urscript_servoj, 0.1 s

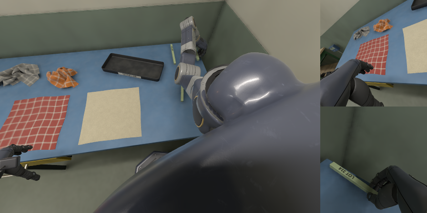R joints 37 60 14 35 -47 -79 82, 467 -691 894, 12 -7 -99, -53 -85 0, 8, tips 17 36 124, 22 59 125, 4 58 124, -12 57 121, -28 56 109. L joints 85 41 -71 132 41 -97 19, 384 278 999, 0 0 -100, -100 0 0, 96, tips 15 12 123, 21 -106 124, 4 -106 125, -13 -107 122, -28 -104 102. Torso joints 610. Base. Head -40 62. Camera 83 -43 1452, 36 -30 -88, -64 -77 0
servoj([0.6531, 1.0388, 0.2375, 0.6040, -0.8140, -1.3736, 1.4356]) # right
rq_move(233) # right
set_thumb([0.017, 0.036, 0.124]) # right
set_index([0.022, 0.059, 0.125]) # right
set_middle([0.004, 0.058, 0.124]) # right
set_ring([-0.012, 0.057, 0.121]) # right
set_little([-0.028, 0.056, 0.109]) # right
servoj([1.4817, 0.7197, -1.2472, 2.3051, 0.7167, -1.6901, 0.3351]) # left
rq_move(0) # left
set_thumb([0.015, 0.012, 0.123]) # left
set_index([0.021, -0.106, 0.124]) # left
set_middle([0.004, -0.106, 0.125]) # left
set_ring([-0.013, -0.107, 0.122]) # left
set_little([-0.028, -0.104, 0.102]) # left
set_torso([0.610])
set_base([0.000, 0.000, 0.0000])
set_head([-0.6978, 1.0827])

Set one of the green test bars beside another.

servoj([0.6086, 0.9104, 0.2472, 0.8402, -0.7873, -1.4360, 1.3470]) # right
rq_move(255) # right
set_thumb([0.018, 0.062, 0.112]) # right
set_index([0.020, 0.043, 0.119]) # right
set_middle([0.004, 0.052, 0.121]) # right
set_ring([-0.012, 0.054, 0.120]) # right
set_little([-0.028, 0.057, 0.109]) # right
servoj([1.4829, 0.7190, -1.2477, 2.3050, 0.7168, -1.6895, 0.3341]) # left
